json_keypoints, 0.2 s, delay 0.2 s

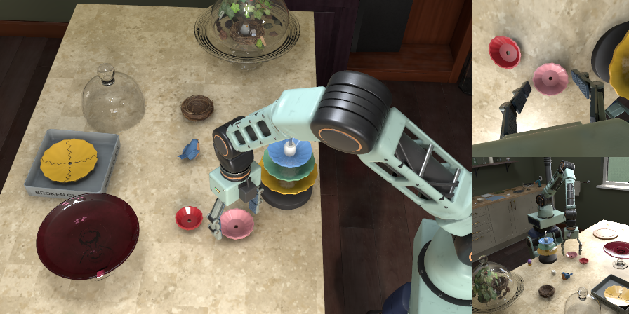R 486 -100 35, 0 0 -100, -59 -81 0, 99. Base. Camera 304 623 1143, 16 -62 -77, -97 -24 0
{"arm": {"points": [485.5, -99.5, 154.7, 520.7, -52.0, 34.6, 450.4, -147.7, 34.8]}, "base": [0.0, 0.0, 0.000]}

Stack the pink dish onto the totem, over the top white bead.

{"arm": {"points": [484.3, -100.0, 147.0, 519.6, -52.2, 27.0, 449.4, -148.0, 27.0]}}
